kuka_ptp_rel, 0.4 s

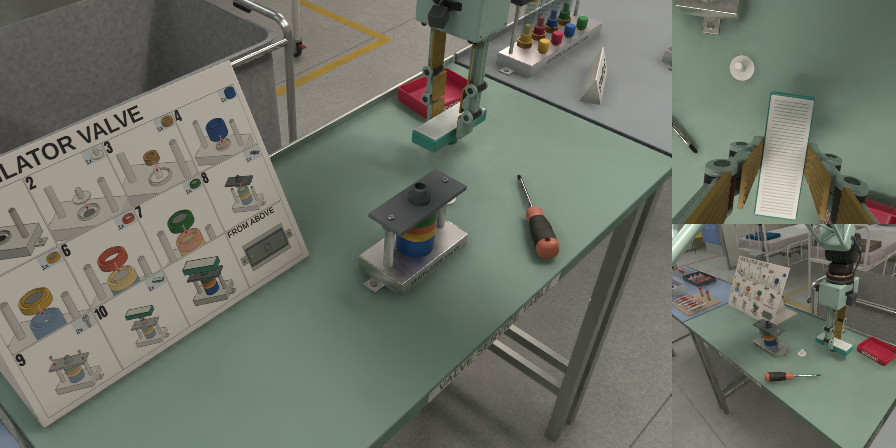R joints -12 55 72 1 54 -79, 964 197 80, -2 1 -100, 100 0 -2, 48. Torso joints 156. Camera 379 1066 736, 53 -54 -66, -71 -70 0

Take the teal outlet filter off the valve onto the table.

PTP_REL {A1 0.50, A2 1.70, A3 -0.14, A4 0.02, A5 -1.55, A6 -0.51}
GRIP(38.8)
